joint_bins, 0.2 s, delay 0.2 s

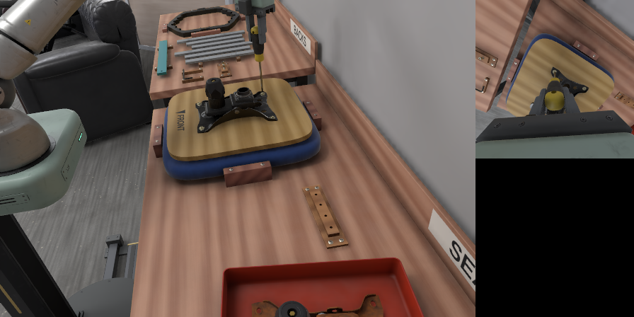R joints -38 54 -25 54 21 75 162, 648 307 262, 0 0 -100, 58 -82 0, 31. Torso joints 558. Base. Camera 492 -770 624, 4 81 -58, 99 -13 -11

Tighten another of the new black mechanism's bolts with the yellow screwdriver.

136 127 145 127 114 127 44 50 128 128 128 128
